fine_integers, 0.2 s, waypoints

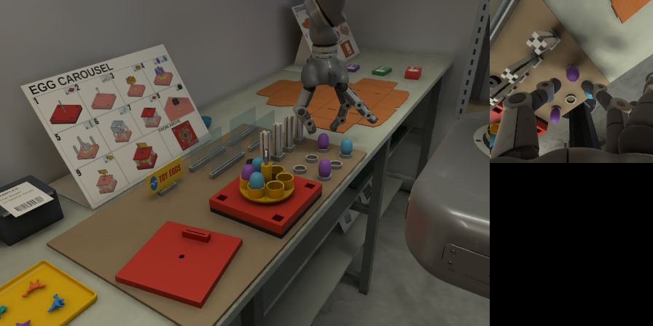R 510 -383 887, -3 -2 -100, -70 -72 3, 36, tips 0 -31 176, 30 125 157, 0 29 178, -30 121 160. Base. Camera 87 510 1314, 53 -70 -48, -81 -59 -4
51045,-38333,88747,28858,-11687,-263,3635,0,-3110,17614,3034,12454,15685,0,2855,17822,-3034,12106,16024,0,0,0

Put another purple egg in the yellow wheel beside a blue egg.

51035,-38986,88643,28840,-11599,-177,3644,0,-3084,17607,3034,12462,15676,0,2834,17819,-3034,12483,15656,1,0,0
